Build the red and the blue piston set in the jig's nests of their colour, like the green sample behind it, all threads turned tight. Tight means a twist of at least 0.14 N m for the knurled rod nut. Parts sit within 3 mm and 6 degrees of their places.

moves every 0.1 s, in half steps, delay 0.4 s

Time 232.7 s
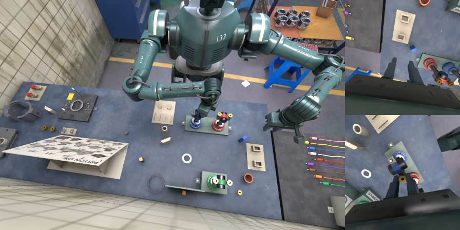C566 R535677330501600501548499587019e461631337 L604668305500600500401500512032e657629357

R500500500500618502500e500498498
R500500500500618502500 Le502502502
R500500500500616502500
R500500500500616500500
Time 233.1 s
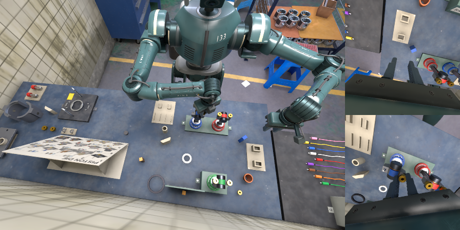C566 R535677330501600500597499523019e461631337 L604668305500600500401500512032e657629357

R498500500500618500500
R498500500502618500500
R500500500502616500500
R500502500500616502500
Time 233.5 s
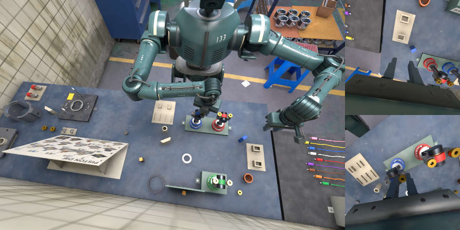C566 R535677330501600500587500451019e461629337 L604668305500600500401500512032e657629357

R500502500500616502500e502500500
R500502500500618500500
R498500500502618500500e498498500
R498500500502618500500
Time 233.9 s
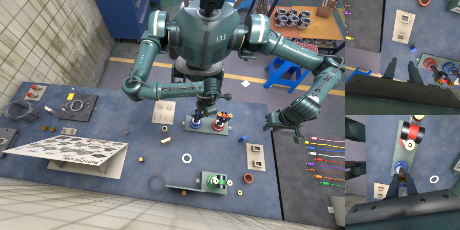C566 R535677330501600500521500402019e460631337 L604668305500600500401500512032e657629357

R500502500500616500500
R500502502500616502500
R500502502502616502500e502500500
R500502500502618500500
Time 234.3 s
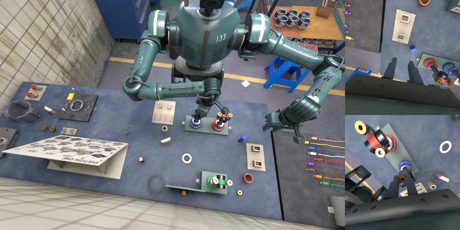C566 R535677330501600500441501420019e461631337 L604668305500600500401500512032e657629357

R500502500500618500500
R498500500500616500500e498500500
R498500500500616500500
R498500500500616500500
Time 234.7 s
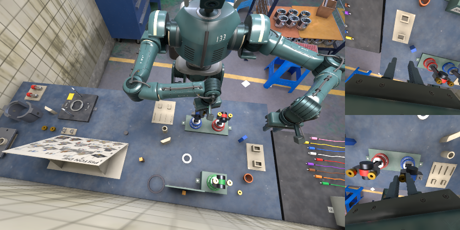C566 R535677330501600501400501491019e461631337 L604668305500600500401500512032e657629357

R500502500500616502500
R500502500502592502500e502500500
R500500500500548500500
R500500500500514500500
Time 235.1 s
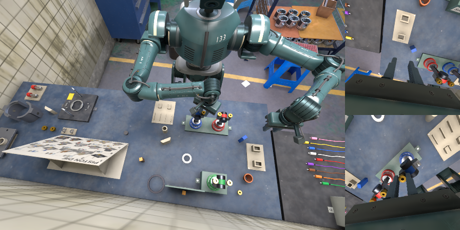C566 R535677330501600500427501568019e460631337 L604668305500600500401500512032e657629357

hold
hold
R500500500500500500510
R500500502500500500509
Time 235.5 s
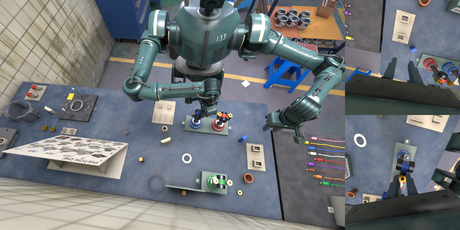C566 R535677330501600500471500596019e461631337 L604668305500600500401500512032e657629357

hold
R500500500
R500500500500474500500
R500500500500430500500
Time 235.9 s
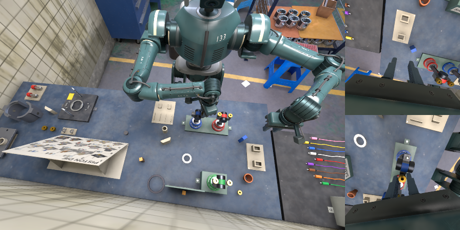C566 R535677330501600500471500596027e461631337 L604668305500600500401500512032e657629357

R500500500500396500500
R500500500500384500500
R500500500500384500500
R500500500500384498500
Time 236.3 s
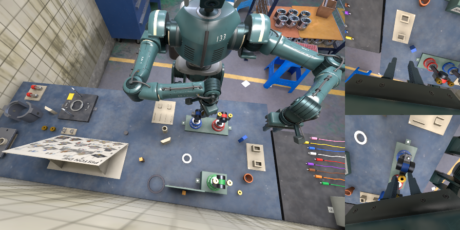C566 R535677330501600500459500591028e461631337 L604668305500600500401500512032e657629357

R500500500500382498500
R500500498500382500500e500492500
R500500500500384500500
R500500500500384500500
